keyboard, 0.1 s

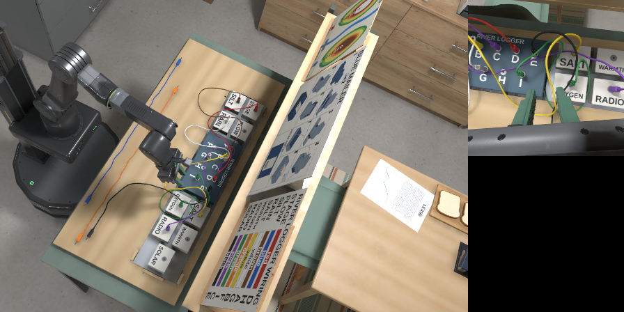R 48 1496 570, 42 90 -10, -21 0 -98, 30. Base. Camera 1667, 14 90 40, 99 -16 0

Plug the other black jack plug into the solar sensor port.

> a16 r3 s8 q4 j4
